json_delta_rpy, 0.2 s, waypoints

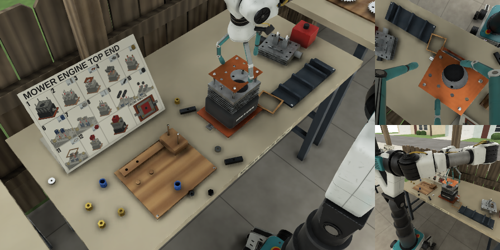R 487 -276 216, -3 -22 -97, 12 97 -22, 119, tips 0 -60 200, 60 34 199, -59 35 199. Base. Camera 55 532 1024, 40 -47 -79, -77 -64 0

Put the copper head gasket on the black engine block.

{"arm": {"position": {"x": -0.2, "y": 0.4, "z": -4.4}, "rotation": {"roll": 0.1, "pitch": 0.0, "yaw": 0.0}, "grip": 0.59, "thumb": {"thumb_x": 0.0, "thumb_y": -0.2, "thumb_z": 0.0}, "index": {"index_x": -55.0, "index_y": -7.2, "index_z": -6.1}, "middle": {"middle_x": 54.0, "middle_y": -7.5, "middle_z": -6.0}}, "base": {"forward": 0.0, "left": -0.2, "turn_left": 0.0}}
